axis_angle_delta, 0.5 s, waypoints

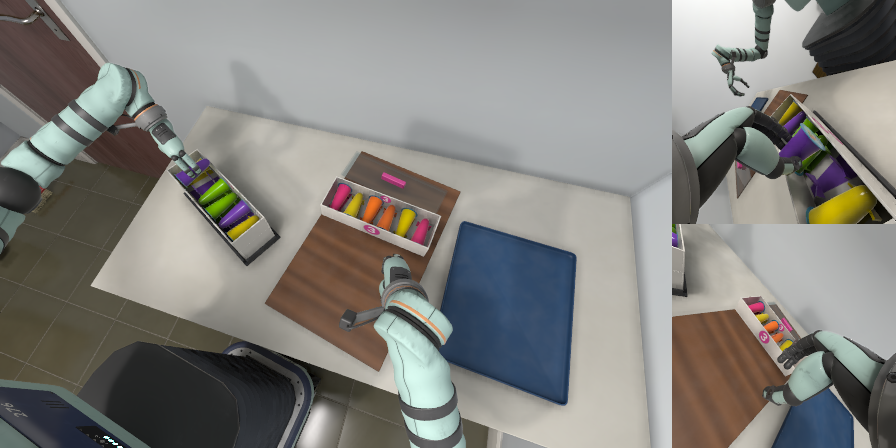R 472 -290 191, -3 8 -100, 97 25 -1, 37, tips 12 14 105, 18 64 106, 4 65 105. L 539 230 171, -3 -14 -99, 33 93 -14, 21, tips 13 -22 104, 18 -57 105, 3 -56 105. Base. Camera 317 -292 760, 36 22 -91, 43 -90 -5

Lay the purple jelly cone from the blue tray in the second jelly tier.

right position: -0.7 -1.1 -1.1; rotation: -0.80 -0.27 -0.54 5.4; gripper: 3.7; thumb: 0.0 0.0 0.0; index: 0.0 0.0 0.0; middle: 0.0 0.0 0.0
left position: 0.2 1.3 -0.3; rotation: 0.51 0.75 0.42 1.9; gripper: 0.7; thumb: 0.0 -1.1 -0.3; index: 0.0 0.8 -0.2; middle: 0.0 0.5 -0.2
base: 0.0 0.0 0.0
